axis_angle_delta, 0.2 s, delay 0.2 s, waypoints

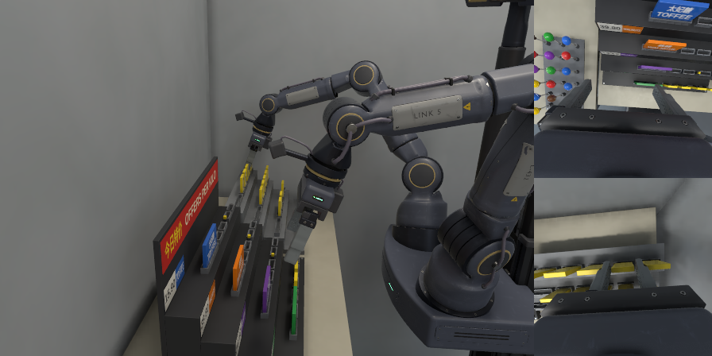R 593 -414 174, 34 0 -94, -1 -100 0, 42. L 424 332 274, 34 0 -94, 0 -100 0, 107. Base. Camera 421 1008 620, 7 -94 -33, -100 -8 2

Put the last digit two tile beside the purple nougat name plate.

right position: 0.0 0.0 0.0; rotation: 0.56 -0.04 0.83 0.4; gripper: 2.9
left position: 0.0 0.0 0.0; rotation: -0.28 0.59 0.76 0.3
base: 0.0 0.0 0.0
